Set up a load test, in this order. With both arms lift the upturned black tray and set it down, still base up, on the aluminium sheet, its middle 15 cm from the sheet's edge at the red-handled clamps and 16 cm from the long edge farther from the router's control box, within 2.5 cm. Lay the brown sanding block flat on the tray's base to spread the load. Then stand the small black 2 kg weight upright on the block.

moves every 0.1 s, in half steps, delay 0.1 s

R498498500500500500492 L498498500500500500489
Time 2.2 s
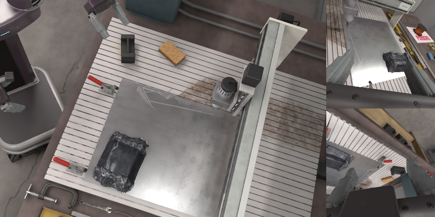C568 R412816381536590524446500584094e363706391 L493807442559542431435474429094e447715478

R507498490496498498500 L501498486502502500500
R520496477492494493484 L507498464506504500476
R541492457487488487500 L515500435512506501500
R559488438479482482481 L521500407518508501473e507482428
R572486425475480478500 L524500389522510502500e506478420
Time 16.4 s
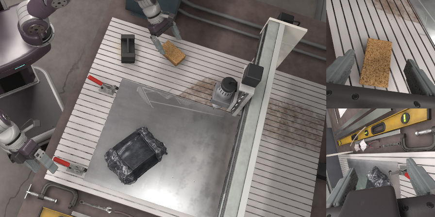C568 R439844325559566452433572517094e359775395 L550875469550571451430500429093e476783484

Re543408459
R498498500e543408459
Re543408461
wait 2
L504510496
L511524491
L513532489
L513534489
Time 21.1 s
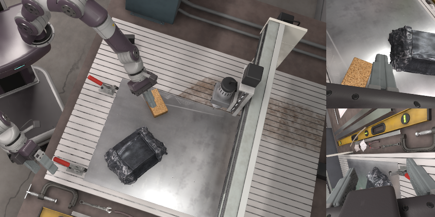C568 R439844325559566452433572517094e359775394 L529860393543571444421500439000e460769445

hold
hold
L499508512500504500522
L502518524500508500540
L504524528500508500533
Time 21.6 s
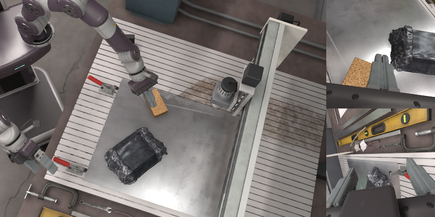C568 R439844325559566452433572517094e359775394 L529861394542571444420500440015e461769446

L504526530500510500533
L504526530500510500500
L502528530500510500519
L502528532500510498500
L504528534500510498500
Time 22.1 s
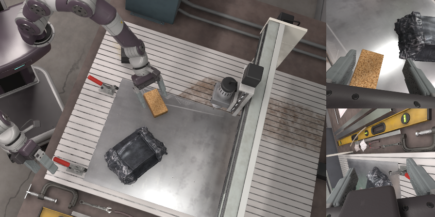C568 R439844325559566452433572517094e359775394 L531870403536571439414500449093e468775451

L504524530500508500500
L502520524500508500500
L501510514
hold
hold
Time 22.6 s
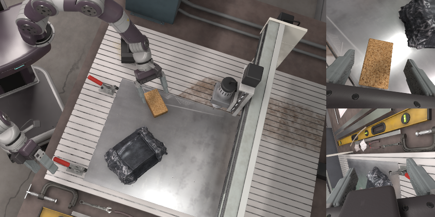C568 R439844325559566452433572517094e359775394 L532875409532570437411500455093e472779454

hold
L502510494500502500500
L507522486500504500500
L509530483500504500500
L509532485
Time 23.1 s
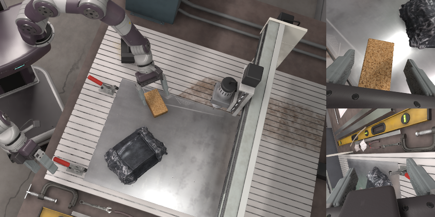C568 R439844325559566452433572517094e359775394 L534879407531571436410500456093e474782453

L505530486
L501524492500500500495
L498516498
L500508500
hold
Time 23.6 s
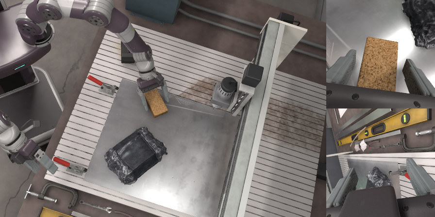C568 R439844325559566452433572517094e359775395 L535886404530571436410500457088e478789451

hold
L498496500500500498460
L498496500500500498460
L498496500500500500460
L498498502500500500490
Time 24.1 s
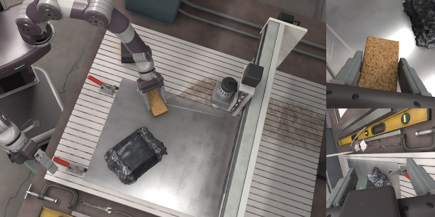C568 R439844325559566452433572517094e359775394 L535886404531571436410500457065e478789451

L496498502500500500490
L496496502500500500490
L498496500
hold
L498498500
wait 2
L498476502
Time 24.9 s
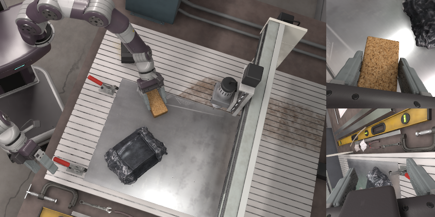C568 R439844325559566452433572517094e359775394 L535886404530571436410500457065e478789451

L498452502
L496426500
L494408496
L488408475500500500500
L478426448500498500500
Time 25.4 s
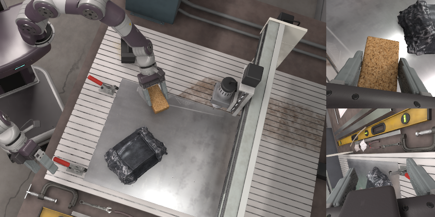C568 R439844325558566452433572517094e359775394 L535869403531571436410500457065e470775451

L468452417498494500500
L461474397498494500500
L458486391498494500500
L458486393498494500500
L456486393498494500500
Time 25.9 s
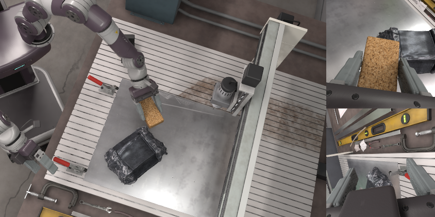C568 R439844325558566452433572517094e359775394 L525861378534571438412500452065e461771438

L456486393498492500500
L459490399500492500500
L466496413
L478516444498498500500
L490536475
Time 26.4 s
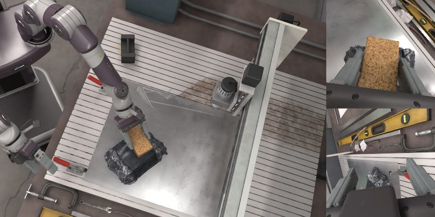C568 R439844325559566452433572517094e359775395 L516859354537571441415500447065e456773426

L496540494
L498534500
L498520502
L498506502
hold
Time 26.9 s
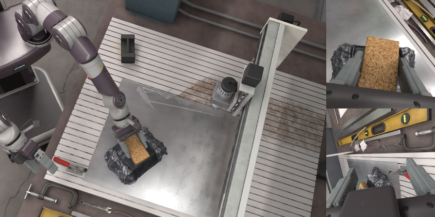C568 R439844325559566452433572517094e359775395 L515868350538571440415500447065e456782423

hold
hold
hold
L498506502
L500514502
L500514502
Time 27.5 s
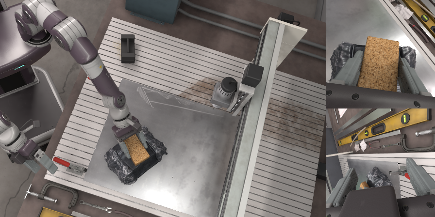C568 R439844325559566452433572517094e359775395 L515870350538571440415500447065e456782423

L500512502
L498506502
L498500502500500500513
hold
hold
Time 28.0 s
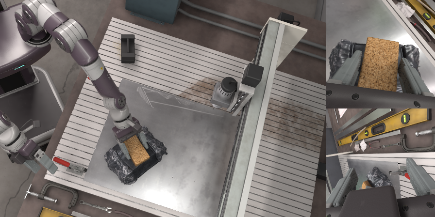C568 R439844325559566452433572517094e359775395 L515872350538571440415500447078e457785422

hold
L498494502
L498476502
L498454504500498500500
L495436514498496500500
L490430527492490503493
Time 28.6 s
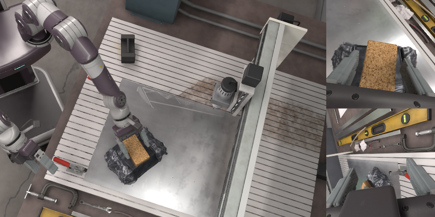C568 R439844325559566452433572517094e359775395 L515866351538571440416500446078e455778424

L486452553481478511500
L482484579473466514494
L479502595469458516500e451508565
L479510601469456518494
L481512601469456518500
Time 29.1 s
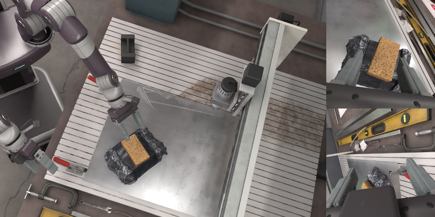C568 R439844325559566452433572517094e359775395 L512858367547563438432480429064e446775437

Re500502500 L481512601469456518493e471490544
L481510603469456518500
L482510605467456518494
L483514603467456518500
L480512605469456518494
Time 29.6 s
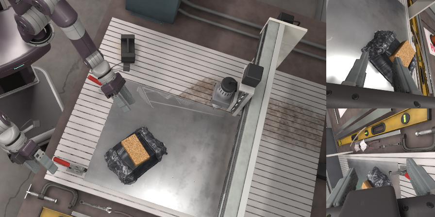C568 R439844325559566452433572517094e359776394 L506861397563553443475445420045e436772452

L480512605469456518500
L480512605469456518493
L480512607469454518500
L480512607469454516496
L480512607469456516500
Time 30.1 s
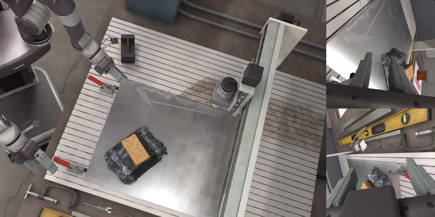C568 R439844325559566452433572517094e359776394 L501864425575550457516423439028e437769458

L478514609467456518500
L478514609467454518500
L478514609469454518500
L478514609471456516500
L479514601473458516500
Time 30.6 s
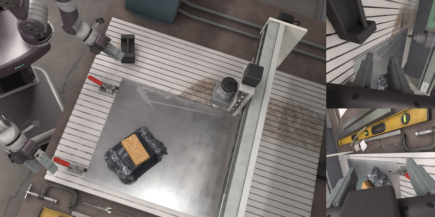C568 R439844325559566452433572517094e359776394 L496867454581552474548415478028e438769469

L482510581477466512500
L486508555485476509500
L492504529492486505500
L495500510
hold
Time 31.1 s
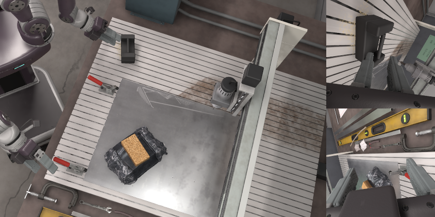C568 R439844325559566452433572517094e359776394 L492869469581556484557418504028e438768476

hold
L514510499e526512506
L532522496500502500500e551522512
L540528495500504500500e557526510
L538526495e554528508
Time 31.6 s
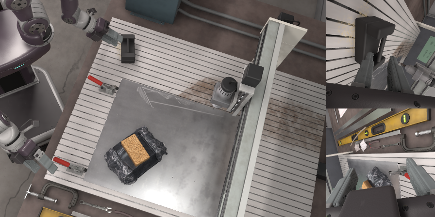C568 R439844325559566452433572517094e359776394 L497873469581556483557418503028e447772477

L534522494500502500500e544524503
L529518494500502500490e532520498
L522512496
L516506495
L508502497
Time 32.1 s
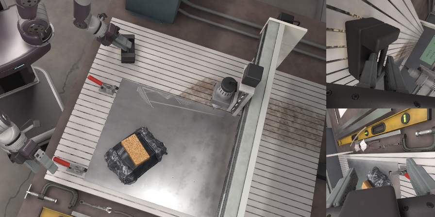C568 R439844325559566452433572517094e359776395 L505878467581556482558418502018e454777477

hold
L498498502
L498498502500500498482
hold
hold
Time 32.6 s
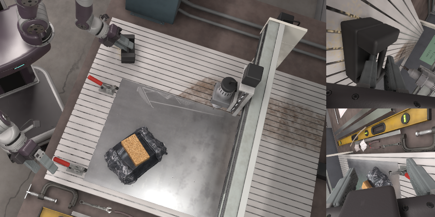C568 R439844325559566452433572517094e359776394 L507879467581556482557418502018e455777477

hold
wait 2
L498478500
L498458500
L500430502
L494404502
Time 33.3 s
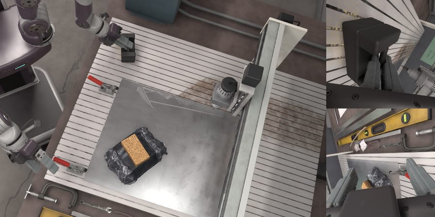C568 R439844325558566452432572517094e359776395 L507875467580558482559419502010e453774476

L496394494
L501400480500498494500
L507416456500494494500
L509430432498492494500
L508448412496490494500
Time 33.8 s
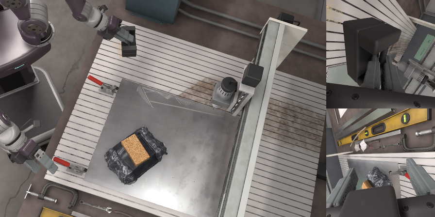C568 R439844325558566452433572517094e359776395 L507853458580558487559419504010e431757465

L507466404496488494500
L503478400496490496500
L503482400496490498500
L503482402496490498500
L503482400498490498500
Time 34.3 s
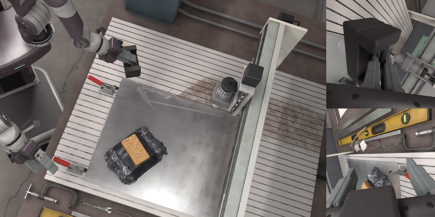C568 R439844325558566452433572517094e359775395 L510850432582557497557419512010e433756453

L501482402498488498500
L501484406496488496500
L503484406496490496500
L503482404498490498500
L503482404498490498500
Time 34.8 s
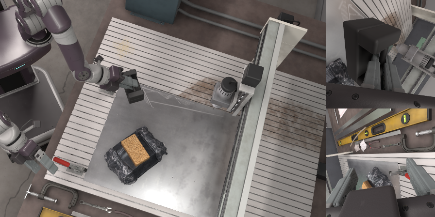C568 R439844325558566452433572517094e359775395 L512849405582557508555419519010e438760434

L503482406498490496500
L503482406498488496500
L503482404498488498500
L503482402498490496500
L503480406496490496500
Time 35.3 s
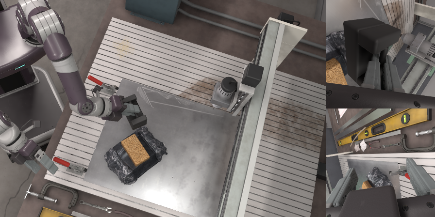C568 R439844325558566452433572517094e359775395 L514848379580557519552419525010e441770415

L505480408496490496500
L505480408498490496500
L504484418498492496500
L503488434498494494500
L501498462
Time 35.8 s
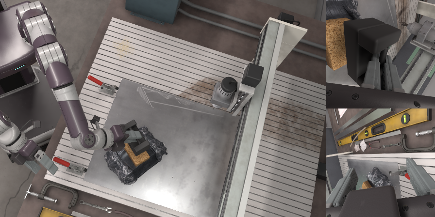C568 R439845325558566452433572517094e359775395 L515848355577557527549419531010e444789399

L499506488
L498498500
hold
hold
hold
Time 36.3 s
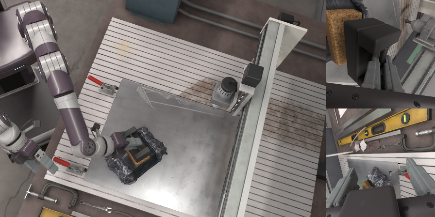C568 R439844325558566452433572517094e359775395 L516851353578557526549418531010e444793398

hold
hold
L494484504
hold
L494484504
hold
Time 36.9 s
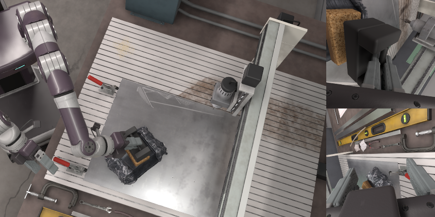C568 R439845325558566452433572517094e359775395 L516850354578557526549418532010e444792398

hold
hold
L492500505
L491512507
L491516507
L491512507
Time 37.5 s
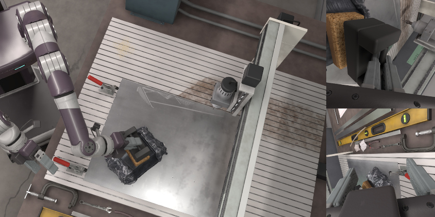C568 R439845325558566452433572517094e359775395 L516854355578557526548418532010e444793398

L492508505
L492502501
hold
hold
hold
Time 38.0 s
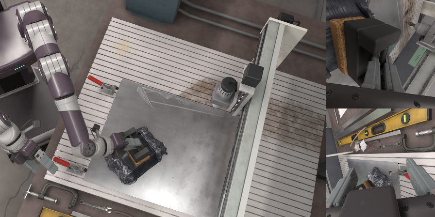C568 R439844325558566452433572517094e359775395 L515857355578557526548418532010e444794397

L498500504500500498510
L498500504500500498507
hold
hold
L496502502500498500505
